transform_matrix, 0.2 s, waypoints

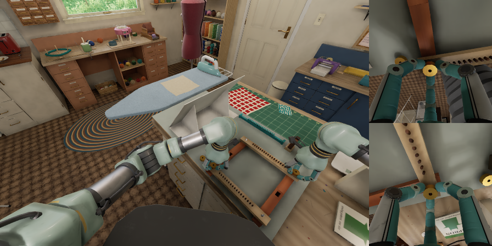R 446 -430 965, -1 0 -100, -5 -100 0, 23, tips 0 -20 146, 18 9 146, -17 9 146. L 438 -83 965, 0 0 -100, -43 -90 0, 23, tips 0 19 146, 18 -10 146, -16 -9 146. Base. Head 7 44. Camera 108 6 1542, 71 8 -70, 11 -99 0
right matrix: 0.999 -0.047 -0.007 0.446 -0.047 -0.999 -0.003 -0.430 -0.007 0.003 -1.000 0.965; gripper: 0.023; thumb: 0.000 -0.020 0.146; index: 0.018 0.009 0.146; middle: -0.017 0.009 0.146
left matrix: 0.904 -0.428 0.004 0.438 -0.428 -0.904 -0.003 -0.083 0.005 0.001 -1.000 0.965; gripper: 0.023; thumb: 0.000 0.019 0.146; index: 0.018 -0.010 0.146; middle: -0.016 -0.009 0.146
base: 0.000 0.000 0.000
head: 0.114 0.775

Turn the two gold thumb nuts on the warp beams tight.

right matrix: 0.995 -0.095 0.000 0.447 -0.095 -0.995 -0.001 -0.430 0.001 0.001 -1.000 0.965; gripper: 0.008; thumb: 0.000 -0.016 0.144; index: 0.012 0.007 0.144; middle: -0.013 0.006 0.144
left matrix: 0.882 -0.472 0.001 0.438 -0.472 -0.882 -0.002 -0.084 0.002 0.001 -1.000 0.965; gripper: 0.008; thumb: 0.000 0.012 0.143; index: 0.009 -0.004 0.142; middle: -0.007 -0.005 0.142
